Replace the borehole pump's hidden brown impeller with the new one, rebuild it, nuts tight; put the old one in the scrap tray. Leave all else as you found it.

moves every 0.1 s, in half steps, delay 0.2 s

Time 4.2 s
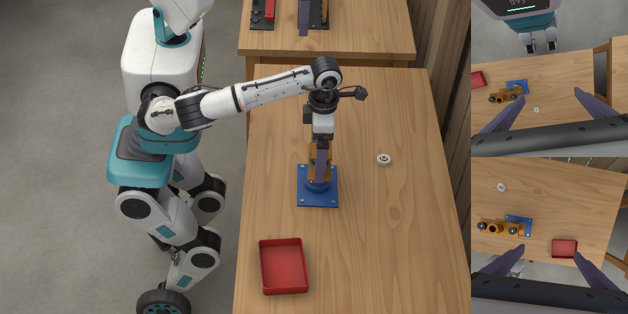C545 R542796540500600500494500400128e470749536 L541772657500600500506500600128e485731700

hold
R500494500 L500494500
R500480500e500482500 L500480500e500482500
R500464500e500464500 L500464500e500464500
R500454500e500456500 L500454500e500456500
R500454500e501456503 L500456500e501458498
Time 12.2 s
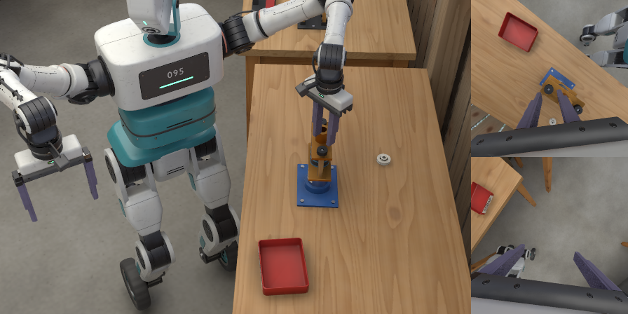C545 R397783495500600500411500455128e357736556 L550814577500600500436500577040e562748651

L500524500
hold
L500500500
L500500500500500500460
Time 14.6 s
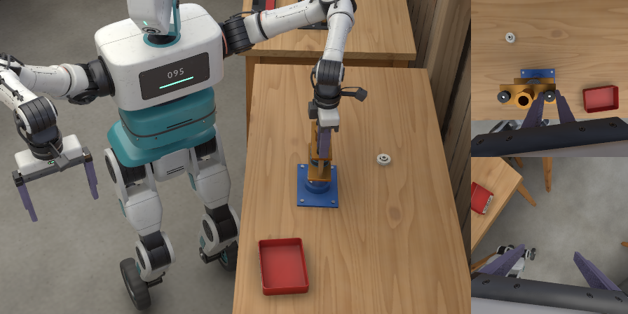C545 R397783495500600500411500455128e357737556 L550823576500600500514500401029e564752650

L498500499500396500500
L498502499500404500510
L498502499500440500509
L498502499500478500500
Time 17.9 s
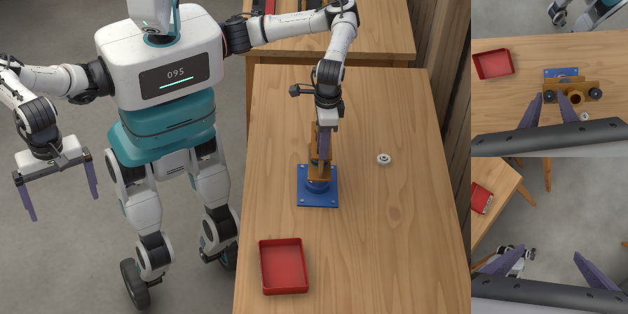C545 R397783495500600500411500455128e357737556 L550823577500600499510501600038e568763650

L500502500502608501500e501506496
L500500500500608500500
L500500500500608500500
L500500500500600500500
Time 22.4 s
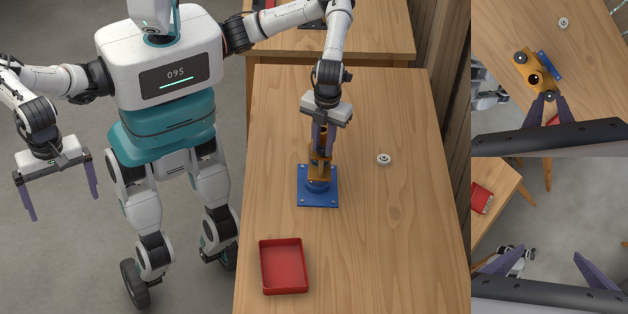C545 R397783496500600500411500455128e357737556 L550823577500600500587500452028e562750650

hold
hold
hold
hold
L500500500500546500500
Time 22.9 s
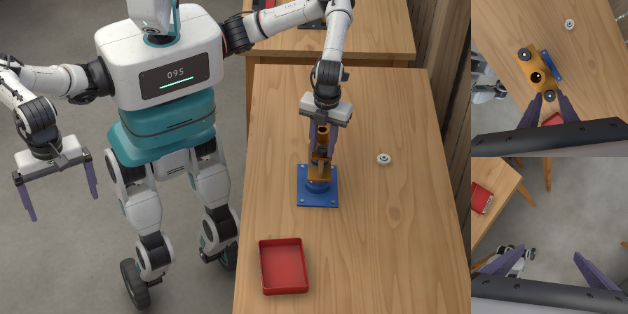C545 R396783495500600500411500455128e357737556 L550823576500600500589500455039e562750650

L500500500500592500500e506510500
L502502501500606500500
L502500501500608500500
L500500500500608500500
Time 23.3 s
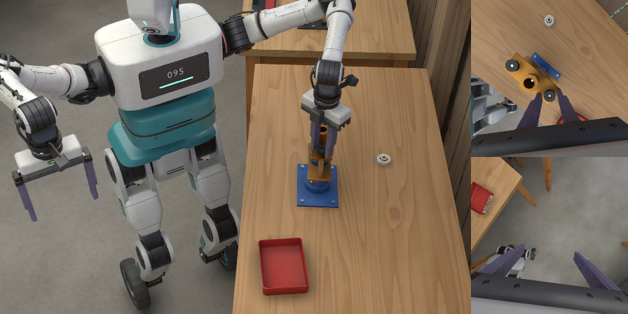C545 R397783495500600500411500455128e357736556 L550823576500600500562500421039e563751650

L500500500500608500500e504510500
L500500500500608500500
L500500500500608500500
L500500500500608500500
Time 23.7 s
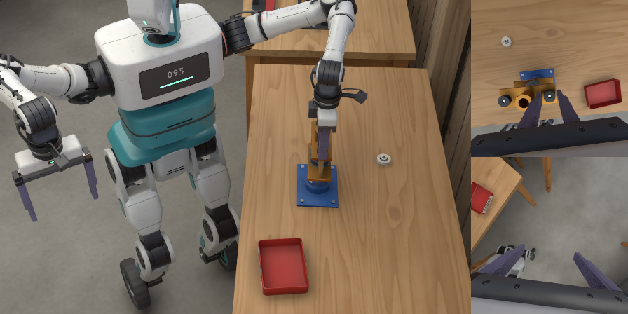C545 R397783495500600500411500455128e357736556 L550823577500600500485500401039e564754650

L500500500500608500500e504510501
L500500500500608500500
L500500500500608500500
L500500500500608500500
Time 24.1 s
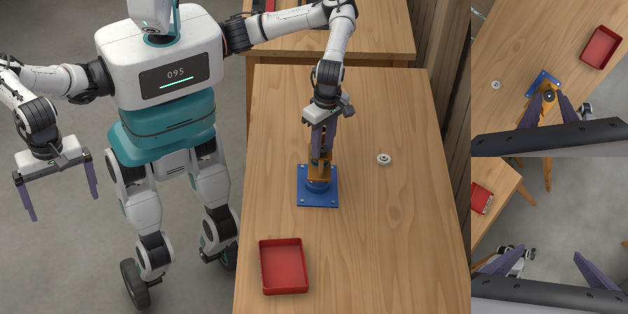C545 R397783495500600500411500455128e357737556 L550823577500600500417500444039e566757650

L500502500500608500500e503508499
L500500500500608500500
L500500500500610500500
L500500500500610500500e503508499
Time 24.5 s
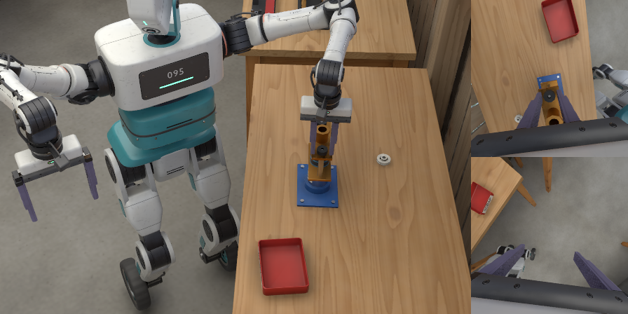C545 R397783495500600500411500455128e357737556 L550823576500600500403500522039e566760650

L500500500500608500500
L500500500500608500500
L500500500500608500500
L500500500500608500500e501504498
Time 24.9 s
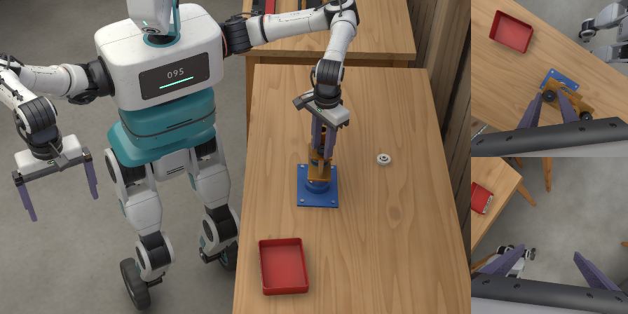C545 R397783495500600500411500455128e357737556 L550823576500600500451500587039e567762649

L500500500500608500500
L500500500500608500500
L500500500500608500500
L500500500500608500500e501506496
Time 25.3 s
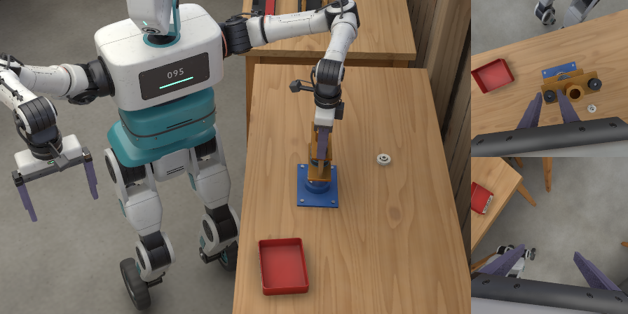C545 R396783495500600500411500455128e357737556 L550823576500600500530501595039e568764649

L500500500501608498500
L500500500501608498500
L500502500500600500500e501504498
L500502500500562500500
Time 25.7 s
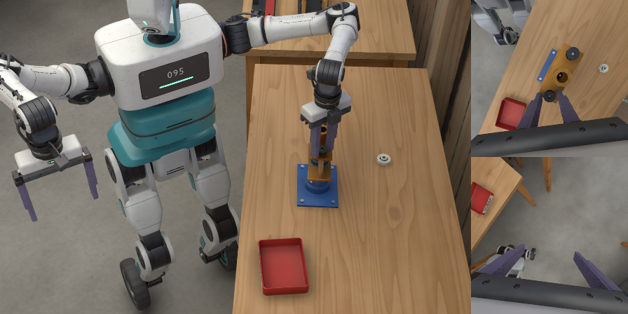C545 R397783495500600500411500455128e357736556 L550823577500600500590500543039e568766649

L500500500500522500500
hold
L500500500500500500461
hold
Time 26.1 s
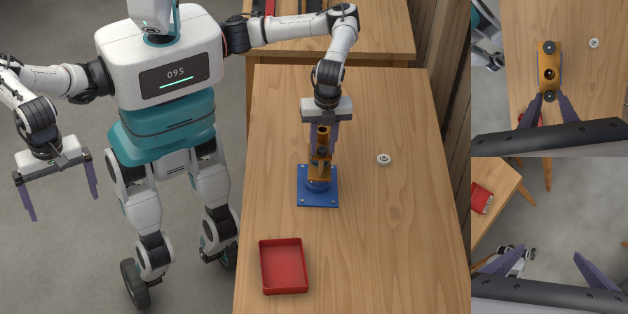C545 R397783495500600500411500455128e357736556 L550823576500600500600500506039e568767649

hold
hold
hold
hold
L500500500500492500500
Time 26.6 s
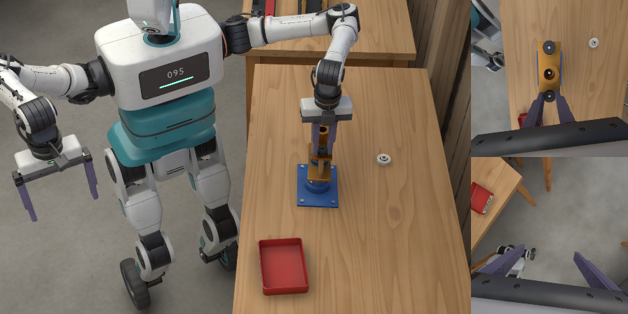C545 R397783495500600500411500455128e357736556 L550823576500600500600500506028e568767649

L500500500500454500500
L500500500500414500500
L500500500500396500500e497490501
L500500500500392500500
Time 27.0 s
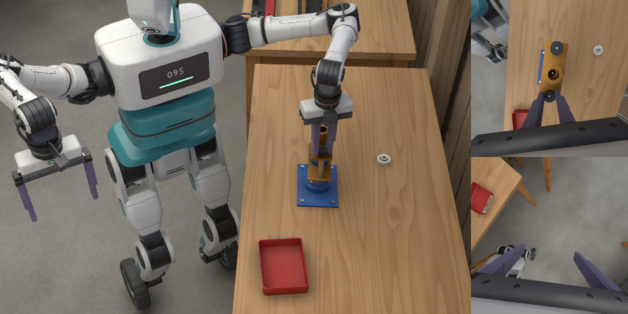C545 R397783495500600500411500455128e357736556 L550823576500600500596500530028e568766649

L500500500500392500500
L500500500500392500500e497490501
L500500500500392500500
L500500500500390500500
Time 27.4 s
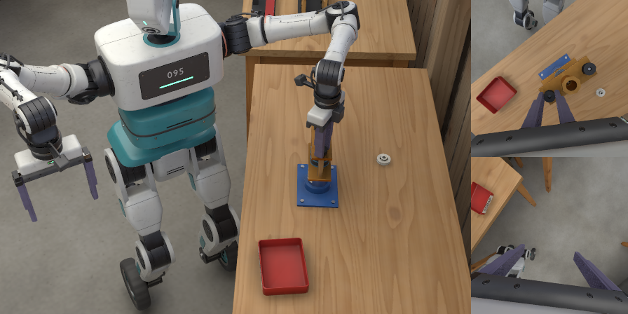C545 R397783495500600500411500455128e357736556 L550823576500600500544500590028e568765649

L500500500500390500500e497490503
L500500500500392500500
L500500500500392500500
L500500500500392500500e498488506
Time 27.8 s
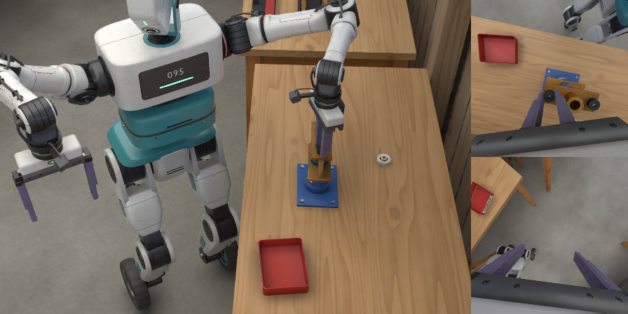C545 R397783495500600500411500455128e357737556 L550823576500600500464500593028e567763649

L500500500498392499500
L500500500498392499500
L500500500500392500500e497490503
L500500500500392500500
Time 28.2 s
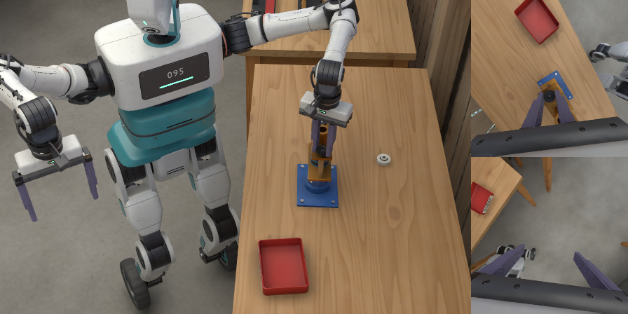C545 R397783495500600500411500455128e357736556 L550823576500600500407500537028e567760649

L500500500500390500500
L500500500500390500500e495486502
L500500500500392500500
L500500500500392500500
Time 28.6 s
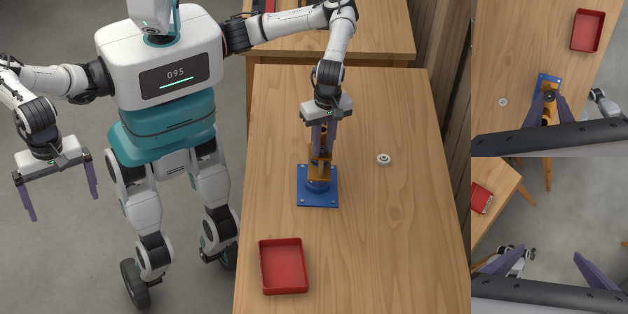C545 R397783495500600500411500455128e357737556 L550823576500600500410500457028e566759650

L500500500500392500500
L500500500500392500500e493482502
L500500500500392500500
L500502500500392500500
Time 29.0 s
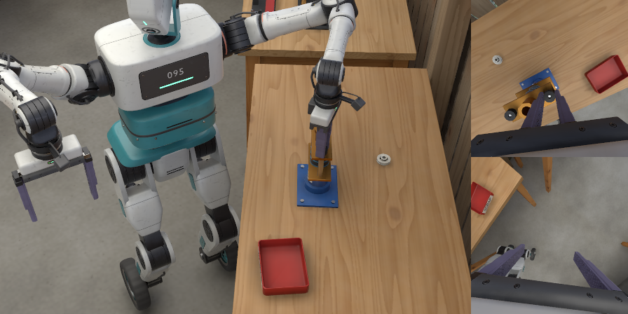C545 R397783495500600500411500455128e357737556 L550823576500600500470500405028e565756650

L500502500500392500500
L500502500500392500500e491482501
L500502500500392500500
L500502500500398500510
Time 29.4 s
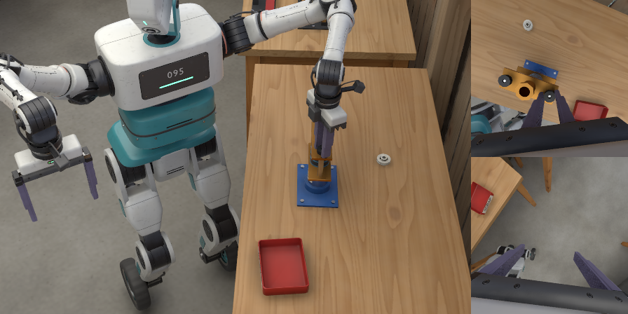C545 R397783495500600500411500455128e357737556 L550823576500600500549500413028e564753650

L500502500500436500500
hold
hold
L498498499500500500500
